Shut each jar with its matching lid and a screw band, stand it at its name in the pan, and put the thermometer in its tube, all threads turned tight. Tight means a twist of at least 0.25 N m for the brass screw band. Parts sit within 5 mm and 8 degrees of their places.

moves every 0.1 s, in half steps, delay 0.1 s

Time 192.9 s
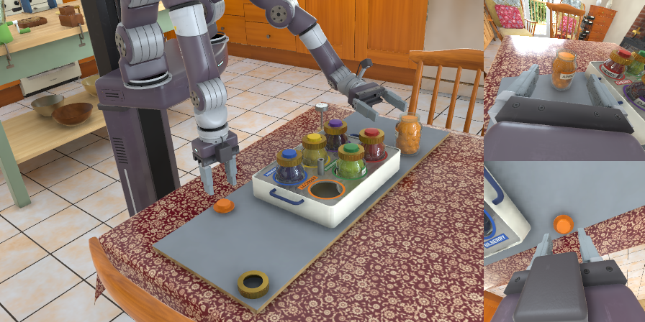C529 R475650488500600500417500444052e460528510 L592643556545517412411500454094e524580623

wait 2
R499518502 L508522479
R500536504501498498500 L521546457
R503544504 L530554439
R502540501 L532544433
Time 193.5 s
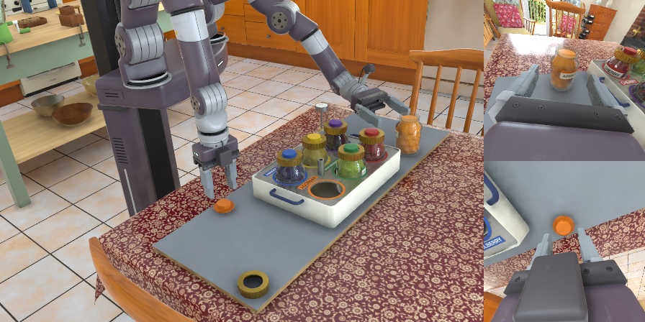C529 R475656488500600500418500443052e461533508 L595649550545517412411500455094e526591619

R499532502 L529526441
R496522503 L524510454
R498512504 L513502473500498500500
R499504502 L505500489
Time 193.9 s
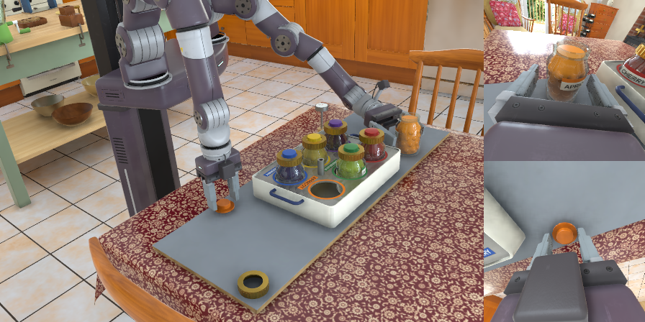C529 R475662488500600500418501443052e463537506 L601654538545517412411500455094e527600614

R499500502
hold
hold
R499498502500500500467 L499498502500500500464
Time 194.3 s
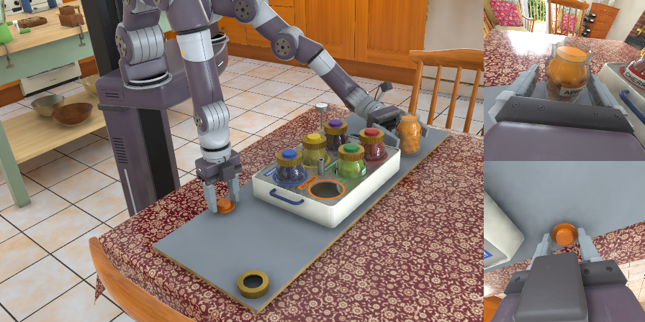C529 R475663488500600500418501443052e463538505 L602654537545517413411500454094e527602613

hold
hold
hold
hold
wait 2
